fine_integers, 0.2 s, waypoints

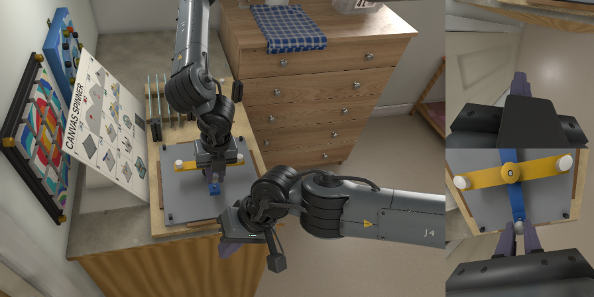R 278 47 941, -1 -1 -100, -100 0 1, 19. L 294 250 966, 38 0 -93, -93 0 -38, 0. Base. Camera 373 506 1572, -16 -65 -74, -98 19 4
27765,4681,94088,22160,-22152,-4,1893,29399,25034,96614,-20066,20132,-3959,0,0,0,0

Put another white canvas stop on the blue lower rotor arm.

27757,4746,92296,22200,-22180,-27,34,29356,24999,96608,-20069,20138,-3965,0,-9,4,0
